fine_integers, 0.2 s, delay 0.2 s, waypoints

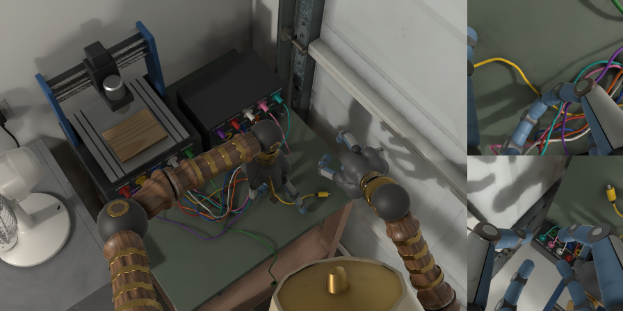R 716 -195 1025, 79 13 -61, -20 98 -5, 62, tips 0 -41 179, 40 0 179, 0 41 179, -40 0 179. L 733 4 838, 0 0 -100, -77 64 0, 0, tips 0 7 164, 128 0 170, 0 -8 164, -129 0 169. Base. Camera 4 114 2301, 50 -2 -87, -9 -100 -3
71582,-19528,102465,-2478,22076,589,6164,0,-4055,17870,4030,-38,17863,17,4069,17890,-4038,-9,17889,73336,447,83836,13330,-28439,79,0,0,695,16374,12834,-19,17049,12,-846,16391,-12866,-3,16948,0,0,0

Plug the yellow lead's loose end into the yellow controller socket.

71447,-19500,102491,-2482,22077,579,6182,0,-4024,17857,3933,-2,17874,36,4128,17863,-3953,-9,17886,71670,2451,91203,14514,-27614,1930,0,0,-215,15643,11762,-20,17657,11,568,15355,-11904,-4,17466,11,-14,-6
